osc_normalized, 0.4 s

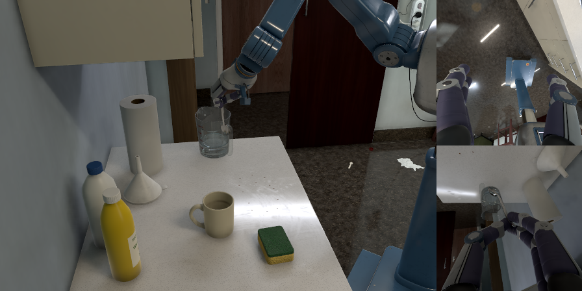R 490 -559 280, -20 -62 -76, 84 -51 19, 0, tips 0 -5 144, 12 5 146, -12 2 145. L 547 225 384, 0 0 -100, 0 -100 0, 126, tips 0 75 145, 12 -74 147, -12 -74 147. Camera 1310 17 707, -70 -51 -49, -57 82 -3

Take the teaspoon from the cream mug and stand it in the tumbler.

[-0.216, -0.277, 0.012, -0.152, 0.020, -0.275, 1.00, 0.000, 0.000, 0.000, 0.000, 0.000, 0.000, 0.000, 0.000, 0.000, 0.000, 0.000, 0.000, 0.000, 0.000, 0.000, -1.00, 0.000, 0.000, 0.000, 0.000, 0.000, 0.000, 0.000, 0.000, 0.000]
